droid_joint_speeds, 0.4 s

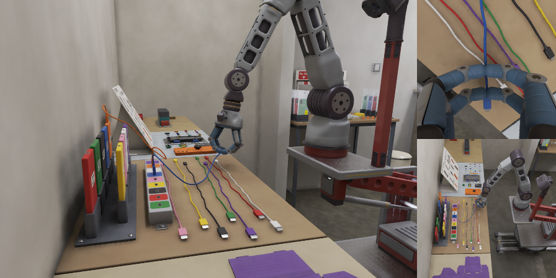R joints -3 18 134 13 17 29, 731 37 49, 19 7 -98, 77 -63 10, 0, tips 18 -7 132, 18 5 132, -18 7 131, -18 -8 131. Torso joints 336. Base. Camera 1008 977 310, -23 -95 -21, -97 23 0

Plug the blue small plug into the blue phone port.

[-0.20, -0.43, 0.14, 0.12, -0.84, 0.45, 1.00, 0.000, -0.002, 0.001, 0.000, 0.001, 0.000, 0.000, 0.004, 0.003, 0.000, -0.004, 0.003, 0.000, 0.000, 0.000, 0.000]
